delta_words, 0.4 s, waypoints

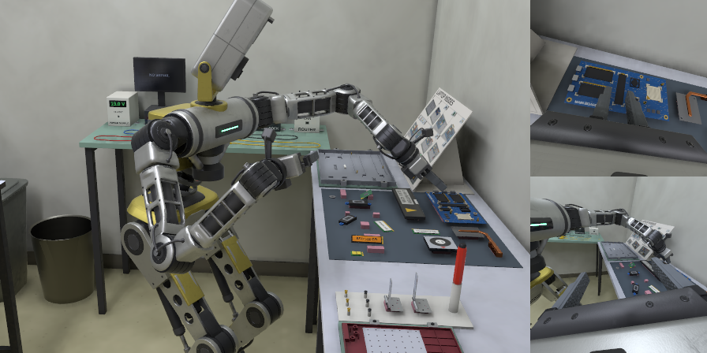R 73 405 1309, 38 8 92, 87 -36 -32, 110. L 516 539 1545, 76 65 -3, -4 0 -100, 26. Base. Camera 1415, 1 32 95, 100 -2 0

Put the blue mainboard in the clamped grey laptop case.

R right 0 L right 30 down 27 near 2 tipaway 0 B500500500
